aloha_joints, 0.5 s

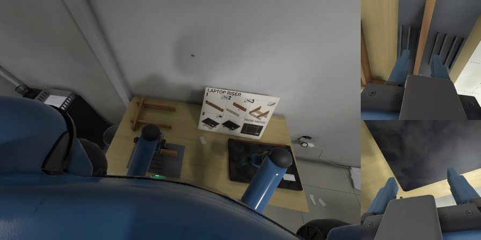R joints 17 -12 129 0 -110 -17, 352 -301 881, 10 -4 -99, 0 -100 4, 94. L joints -4 -22 136 -1 -111 -80, 299 204 882, 7 1 -100, -99 -12 -7, 42. Torso joints 693. Base. Camera 94 19 1603, 49 15 -86, 29 -96 0
[-0.069, -0.378, 2.375, -0.016, -1.932, -1.388, 0.45, 0.301, -0.211, 2.244, -0.004, -1.925, -0.300, 1.00, 0.693, 0.000, 0.000, 0.000]

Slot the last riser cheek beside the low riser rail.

[-0.018, -0.377, 2.337, -0.006, -1.913, -1.437, 0.45, 0.300, -0.211, 2.243, -0.004, -1.925, -0.299, 1.00, 0.693, 0.000, 0.000, 0.000]
